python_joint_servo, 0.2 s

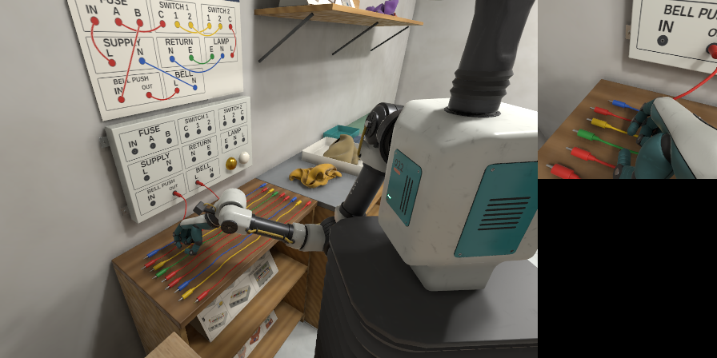R joints 12 2 101 -2 -62 51, 555 -236 835, 36 40 -84, 77 -63 3, 10, tips 17 29 107, 17 65 108, 6 43 74, -10 40 66, -21 39 59. Torso joints 339. Base. Camera 320 383 1404, -4 -88 -47, -100 4 0
arm.servo_j([0.201, 0.044, 1.769, -0.035, -1.076, 0.887])
arm.gripper.move(0.010)
arm.move_thumb(0.017, 0.029, 0.107)
arm.move_index(0.017, 0.065, 0.108)
arm.move_middle(0.006, 0.043, 0.074)
arm.move_ring(-0.010, 0.040, 0.066)
arm.move_little(-0.021, 0.039, 0.059)
torso.move(0.339)
base.move(0.000, 0.000, 0.000)

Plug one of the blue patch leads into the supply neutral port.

arm.servo_j([0.347, 0.100, 1.522, -0.001, -0.974, 0.913])
arm.move_thumb(0.018, 0.030, 0.106)
arm.move_index(0.018, 0.065, 0.108)
arm.move_middle(0.006, 0.043, 0.075)
arm.move_little(-0.022, 0.039, 0.059)
